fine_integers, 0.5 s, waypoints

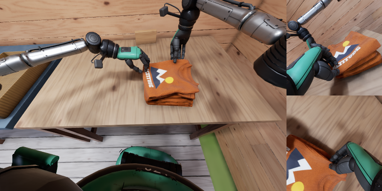R 602 -46 898, -61 -9 -78, 76 20 -62, 1, tips 15 35 126, 22 51 126, 4 50 127, -13 48 122, -28 49 109. L 507 99 899, 12 -41 -90, -23 88 -43, 12, tips 15 -33 125, 21 -59 125, 4 -61 125, -13 -61 122, -27 -63 109. Base. Head 11 46. Camera 161 16 1218, 53 14 -84, 20 -98 -4
60225,-4639,89805,-16174,-20424,6616,55,1522,3528,12563,2163,5131,12596,434,5034,12677,-1285,4754,12217,-2806,4891,10932,50686,9927,89852,-3827,29806,-6650,1218,1484,-3269,12451,2059,-5863,12518,421,-6113,12519,-1261,-6123,12151,-2743,-6298,10940,0,0,0,2004,8010

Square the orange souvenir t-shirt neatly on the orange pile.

60224,-4631,89808,-16119,-20337,6703,0,1684,5401,11907,2009,4094,12230,474,4300,12310,-1269,4776,12189,-2793,4966,10931,50463,10798,88969,-3728,28841,-9342,2889,1485,-2465,12449,2060,-6915,12615,421,-6893,12540,-1261,-6923,12151,-2743,-7098,10940,-25,69,5,2006,8001
